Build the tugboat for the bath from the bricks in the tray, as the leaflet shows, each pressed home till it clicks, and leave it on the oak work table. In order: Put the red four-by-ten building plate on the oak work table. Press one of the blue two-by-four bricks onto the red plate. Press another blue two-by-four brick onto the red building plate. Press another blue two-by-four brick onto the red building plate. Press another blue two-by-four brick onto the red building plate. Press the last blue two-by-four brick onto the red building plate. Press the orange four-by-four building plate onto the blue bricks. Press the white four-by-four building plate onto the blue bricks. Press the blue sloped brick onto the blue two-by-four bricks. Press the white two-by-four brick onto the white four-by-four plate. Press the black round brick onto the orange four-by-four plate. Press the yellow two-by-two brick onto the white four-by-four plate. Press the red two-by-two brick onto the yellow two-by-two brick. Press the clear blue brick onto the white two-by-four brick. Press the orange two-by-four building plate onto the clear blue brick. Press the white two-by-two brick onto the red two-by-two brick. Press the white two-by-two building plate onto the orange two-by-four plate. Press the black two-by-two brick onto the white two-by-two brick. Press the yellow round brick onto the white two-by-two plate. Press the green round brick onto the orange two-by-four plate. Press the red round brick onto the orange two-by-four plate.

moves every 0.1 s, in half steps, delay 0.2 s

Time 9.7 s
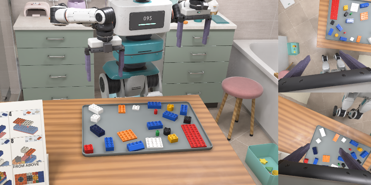C529 R470658570500600500592500538128e416607620 L567636622500600500408500462128e606582686

hold
B505500502
B517500508
B533500516
B546501522
R505504495 B552501525
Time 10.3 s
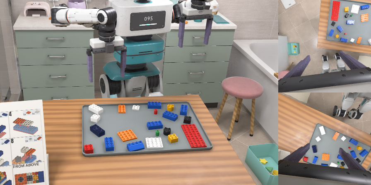C529 R479658560500600500591500541128e421607611 L574636616500600499409500459128e610582682

B551501525
B544501522
B532501516
R497498503 B517501508
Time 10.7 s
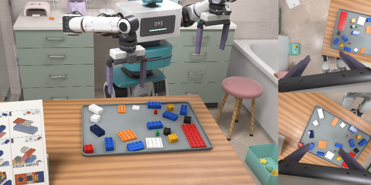C529 R498658540500600500588500547128e439607585 L590636602500600500412500453128e621582669

hold
hold
R498498501
hold
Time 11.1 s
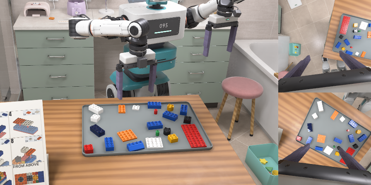C529 R502658537500600500587500548128e443607580 L593636600500600500413500451128e624582667

hold
hold
hold
E490500
E466500
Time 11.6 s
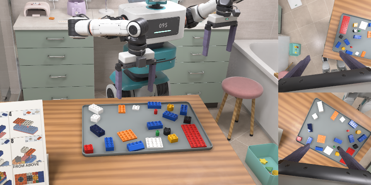C529 R502658537500600500587500548128e443607580 L593636600500600500413500451128e624582667

E433499
E401499
E380499
E375499
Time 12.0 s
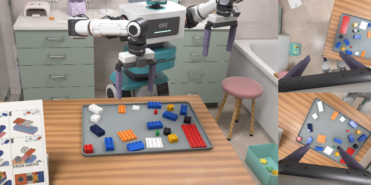C529 R502658537500600500587500548128e443607580 L593636600500600500413500451128e624582667

E386499
E413499
E449499
hold
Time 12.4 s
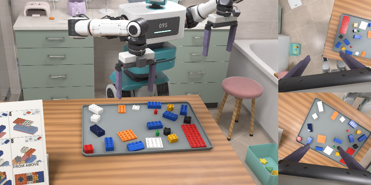C529 R502658537500600500587500548128e443607580 L593636600500600500413500451128e624582667

hold
hold
hold
hold
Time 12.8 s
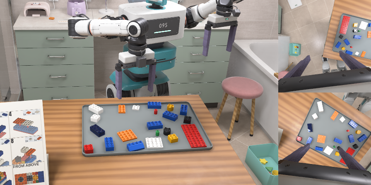C529 R502658537500600500587500548128e443607580 L593636600500600500413500451128e624582667

hold
E503501
E521504
E551510
E580516
E596520
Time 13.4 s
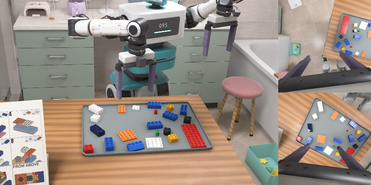C529 R502658537500600500587500548128e443607580 L593636600500600500413500451128e624582667

E592519
E567513
hold
hold
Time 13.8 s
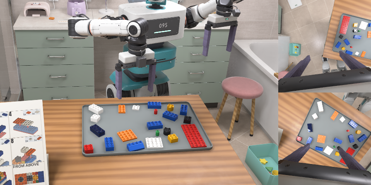C529 R502658537500600500587500548128e443607580 L593636600500600500413500451128e624582667

hold
hold
hold
hold
L502500504
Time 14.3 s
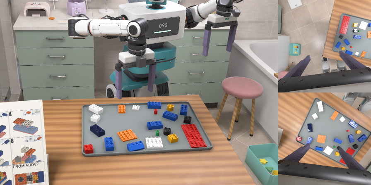C529 R502658537500600500587500548128e443607580 L593636600500600500413500451128e624582667

R500500496500504500500 L515500521
R498500492498510500500 L530500543
R495500486496520500500 L543500560
R493500478496528500500 L550500570
R490500468496538500500 L550500572e542508570
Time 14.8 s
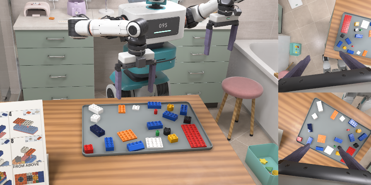C529 R501658535500600499591501541128e443607580 L599636609500600499413500451128e631583675

R488500463494548500500 L550500570e536510570
R482498455490558501500 L550500570e534516568
R477496449488566499500 L550498570e532522568
R475496445488572499500 L550498572e528524569
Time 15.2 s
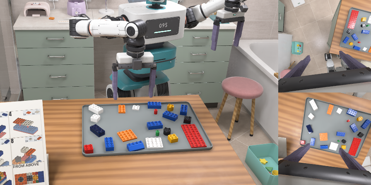C529 R498658527498600494600502505128e445606580 L610636624500600499413499451128e640586692

R471496443488574499500 L548500570e523526567
R469496445486574497500 L543500560
R465494448484574495500 L537500550
R461492446482574495500 L524500537
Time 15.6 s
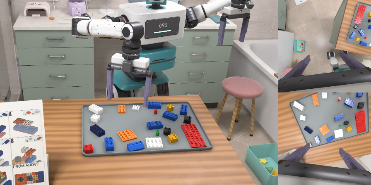C529 R492657515495599487587498451128e447605579 L621636639500600499413499451128e645592707

R459490448482572495500 L515500523
R457490450482572495500
R456488452480572495500 L502500502
R454484454478572493500
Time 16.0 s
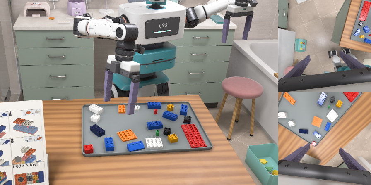C529 R483655503489597478546486412128e449605578 L625636645500600500413500451128e647595712

R452482456478572491500
R450480458476570491500
R448480461476568491500
R448476463473568489500
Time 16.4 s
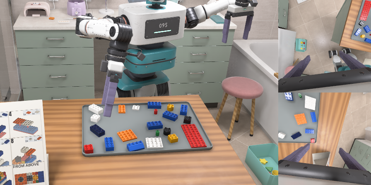C529 R474651494481594472499471404128e452605578 L625636645500600500413500451128e647595712

R446476465471568489500
R442472469469568490500
R440470471469566490500
R441468473467566490500
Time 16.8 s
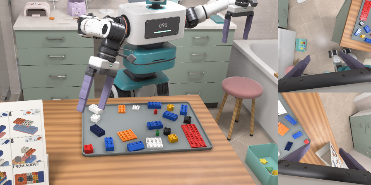C529 R460645486471589465444454431128e454604578 L625636645500600500413500451128e647595712

R443468477465564488500
R443466481465562488500
R443466483465558488500
R451468486469550490500
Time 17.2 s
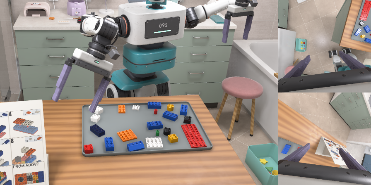C529 R448639481461583460418449473128e456603577 L625636645500600500413500451128e647595712

R457472490474542491500
R466476494478532495500
R474482495482524497500
R484488497488518497500
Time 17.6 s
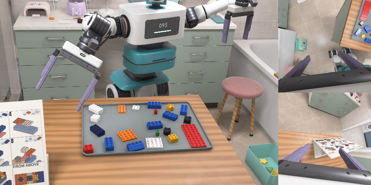C529 R437632478452577458413455519128e458602577 L625636645500600500413500451128e647595712

R490492499492510498500
R498496498496504500500
hold
hold
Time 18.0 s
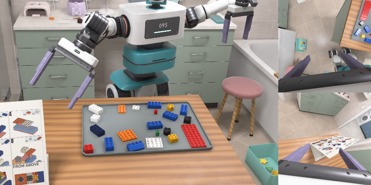C529 R434630478449575458414459530128e459602577 L625636645500600500413500451128e647595712

R500500500
hold
hold
R525512511504498496460
R551524523506496494460e468492510
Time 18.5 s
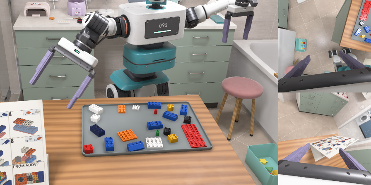C529 R434630478449575458414458530128e459602577 L625636645500600500413500451128e647595712

R570534533508494492460
R582542538509494490460
R588544540511494489500
R590544541511494489500
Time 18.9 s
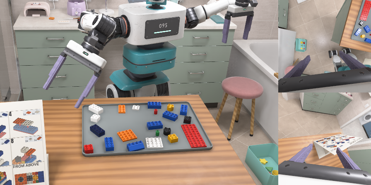C529 R446636483454579459411462525083e452601579 L625636645500600500413500451128e647596712

R590544541511492489500
R588544540511492489500
R590544539511494489500
R590544541511494489500
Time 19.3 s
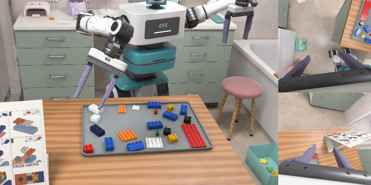C529 R466645492462585463407467518075e452603579 L625636645500600500413500451128e647596712

R590544541511492489500
R590542539511492489500
R590542539511494489500
R590544541512494491500e534506492
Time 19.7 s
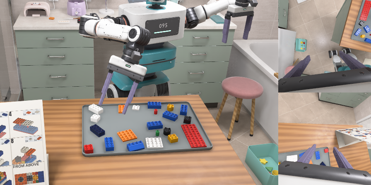C529 R489656502472591470404473509075e457605577 L625636645500600500413500451128e647596712

R588544542512492491500e536506492
R588542540511492489500
R590542539511494489500
R588542542511494489500
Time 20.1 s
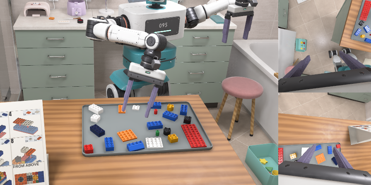C529 R507665511478595476402478503075e465607575 L625636645500600500413500451128e647595712

R588542542511492489500
R588542542512492491500
R590542539512492491500
R590540539512494491500
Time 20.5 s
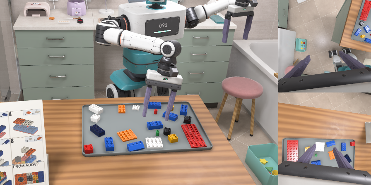C529 R529676521487598484401486495075e475612574 L625636645500600500413500451128e647595712

R588540542512494491500
R588540542511492489500
R584540540512492491500
R580540538510494492500
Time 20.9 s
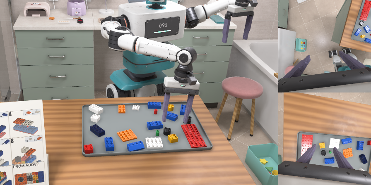C529 R547684529493599492401492490075e489618575 L625636645500600500413500451128e647595712

R566538531508496494500
R549532522506496494500
R531528512
R512522505
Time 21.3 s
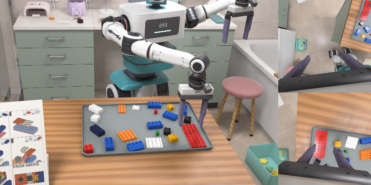C529 R563692537499600499401499485075e501623578 L625636645500600500413500451128e647595712

R504512502500500500500
hold
hold
hold
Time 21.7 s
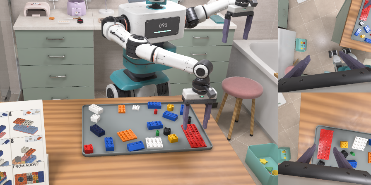C529 R566696538500600500401500485075e503625579 L625636645500600500413500451128e647595712

hold
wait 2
R498514498
R496530498
R496538498
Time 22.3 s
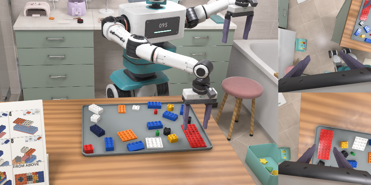C529 R565698538500600500401500485075e502626579 L625636645500600500413500451128e647595712

R500534500
R502526500
R500520500
hold
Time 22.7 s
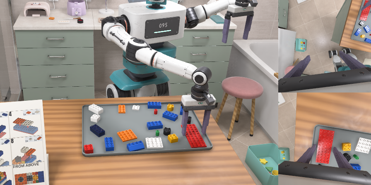C529 R565705538500600500401500485075e503629579 L625636645500600500413500451128e647595712

hold
R500500500500500500460
R500500500500500500460
R500500500500500500460
hold
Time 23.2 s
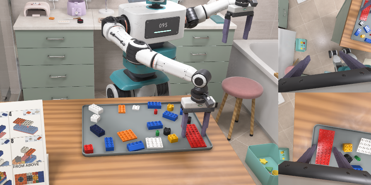C529 R565706538500600500401500485067e503630579 L625636645500600500413500451128e647595712

R500500500500500500490
R500500500500500500490
R500500500500500500490
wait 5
R500472500
R496446500
R470444504
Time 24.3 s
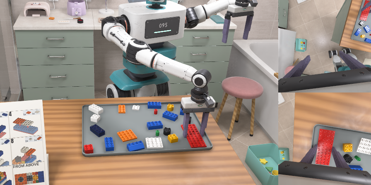C529 R565704538500600500401500485063e503629579 L625636645500600500413500451128e647595712

R442458511
R417476512
R403492515e387482480
R397500517e391486488
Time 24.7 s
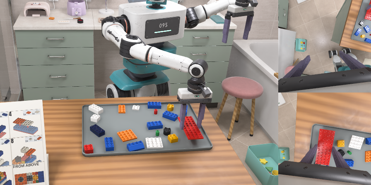C529 R554694539500600499401500485063e487623574 L625636645500600500413500451128e647595712

R395502517
R395504517
R395504517
R395502515
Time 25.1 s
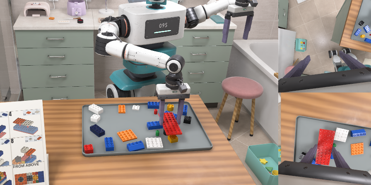C529 R531694543501600499401500485063e461621573 L625636645500600500413500451128e647595712

R395502515
R395502517
R397502517
R397502515502502502500
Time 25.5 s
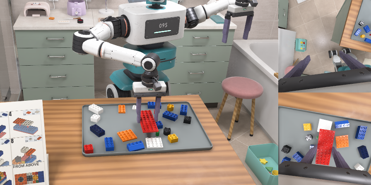C529 R507694547501600499401500485063e439622579 L625636645500600500413500451128e647595712

R397502515
R397502515
R397502515
R397502517
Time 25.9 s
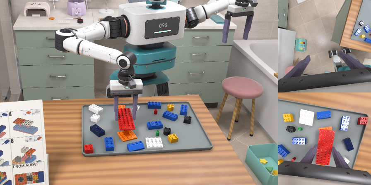C529 R487695550500600500401500485063e421624590 L625636645500600500413500451128e647595712

R399502517
R399502515
R397502515
R397502515
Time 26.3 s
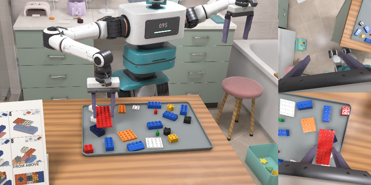C529 R461695554500600500401500485063e407628606 L625636645500600500413500451128e647595712

R399502515e467520570
R405502515
R415506514
R434516509
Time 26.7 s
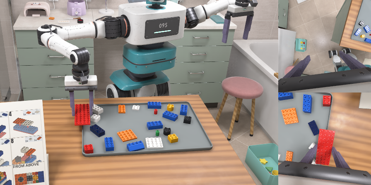C529 R439696557500600500401500485063e399632621 L625636645500600500413500451128e647596712

R458524504
R482534503
R494540502
R500532500
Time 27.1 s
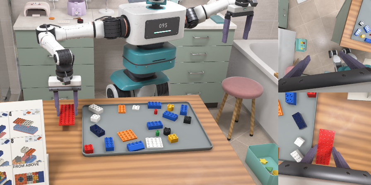C529 R429700559500600500401500485063e397632627 L625636645500600500413500451128e647596712

R502520498
R500512500
R500508500
hold
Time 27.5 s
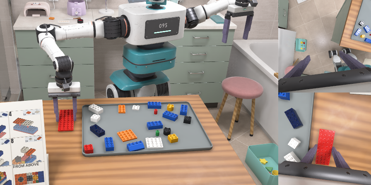C529 R428706559500600500401500485063e397632626 L625636645500600500413500451128e647596712

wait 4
R500502500500500500510
R500502500500500500509
hold
hold
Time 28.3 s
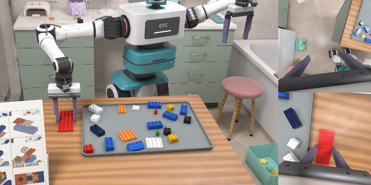C529 R428707559500600500401500486066e397632626 L625636645500600500413500451128e647596712

hold
hold
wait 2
R500470500e500506502
R504442498e500510502
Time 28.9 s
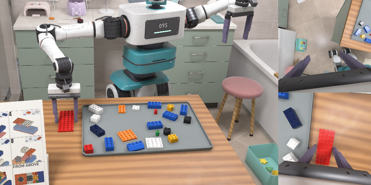C529 R428706559500600500401500485072e397632626 L625636645500600500413500451128e647596712

R519442485
R536456468502500500461
R556476451
R569492440
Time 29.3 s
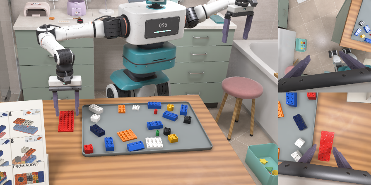C529 R433695555500600500401500485072e398632622 L625636645500600500413500451128e647595712

R573498438500498500500
R573498436
R573500438
R573500436
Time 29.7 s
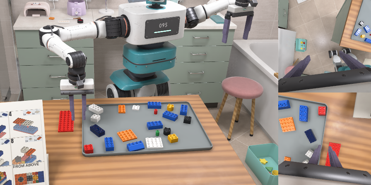C529 R450694540500600501401500485033e408627604 L625636645500600500413500451128e647595712

R573500436
R573500438498498500500
R569500440e569488446
R563500445e568490455
